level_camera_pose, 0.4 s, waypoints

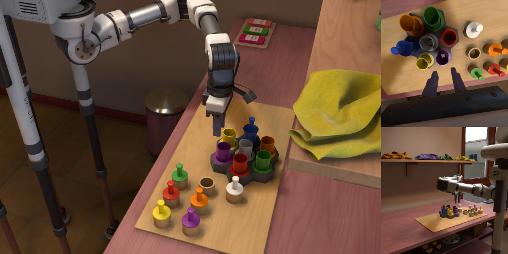R 78 734 915, 1 100 0, -31 1 -95, 31. Base. Camera 888, 0 62 78, 100 0 0
R519683479501600500469501405031 B500500500

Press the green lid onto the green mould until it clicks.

R492694458501600500469500405031
